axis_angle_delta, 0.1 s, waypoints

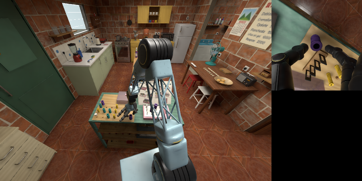R 580 83 950, -2 8 -100, -22 97 8, 44, tips 0 -35 176, 30 123 158, 0 32 178, -30 124 157. Base. Head -15 41. Camera 21 181 1765, 73 -20 -65, -27 -96 0

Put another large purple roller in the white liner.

position: 0.0 0.0 -2.0; gripper: 4.4; thumb: 0.0 0.0 0.0; index: 0.0 0.2 -0.2; middle: 0.0 0.0 0.0; ring: 0.0 0.0 0.0
base: 0.0 0.0 0.0
head: 0.4 0.1
